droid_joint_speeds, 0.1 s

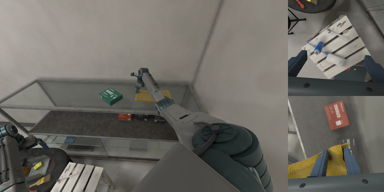R joints 51 30 49 32 -91 -52, 752 -540 1049, 28 14 -95, 56 -83 4, 30. L joints 44 0 63 0 -107 0, 724 239 991, 0 0 -100, 0 -100 0, 110. Torso joints 894. Camera 120 -59 1617, 58 -52 -62, -67 -75 0

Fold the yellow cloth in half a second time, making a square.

[0.00, 0.00, -0.01, 0.01, -0.02, 0.00, 0.66, 0.00, 0.00, -0.01, 0.00, 0.00, 0.00, 0.00, 0.000]
